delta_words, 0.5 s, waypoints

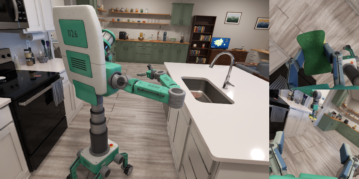R 92 385 1332, -61 7 79, 75 -26 61, 116. L -267 472 1813, 19 95 25, 81 -1 -59, 42. Base. Camera 624, 2 39 92, 100 -4 0

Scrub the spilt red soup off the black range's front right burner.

R right 5 down 1 near 4 tipaway 0 L right 5 up 2 near 3 tipaway 0 close 1 B520501529
